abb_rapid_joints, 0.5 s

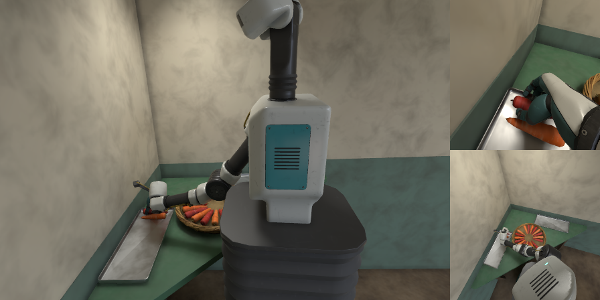R joints 29 7 44 -38 -49 112, 600 -393 32, 47 4 -88, 9 -100 0, 19, tips 15 23 124, 16 71 125, 6 44 74, -10 40 66, -21 40 59. Torso joints 453. Base. Camera 45 610 717, 14 -93 -34, -99 -13 -5
MoveAbsJ [29.1,7.0,44.0,-38.0,-48.7,112.2], vmax, fine, tool0;
g_MoveTo 19.3;
Set_thumb [15.2,22.8,124.2];
Set_index [15.6,70.6,125.3];
Set_middle [6.2,43.7,73.9];
Set_ring [-9.6,39.7,65.6];
Set_little [-21.4,39.5,59.4];
Set_torso [453.0];
Set_base [0.0,0.0,0.0];

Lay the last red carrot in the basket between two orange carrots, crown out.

MoveAbsJ [29.6,7.0,41.5,-39.1,-47.1,113.8], vmax, fine, tool0;
g_MoveTo 0.3;
Set_thumb [15.4,32.3,122.3];
Set_index [15.7,60.4,123.5];
Set_middle [6.2,43.7,72.9];
Set_ring [-9.6,40.7,64.6];
Set_little [-20.9,39.6,58.5];
Set_base [-0.1,-0.2,0.0];
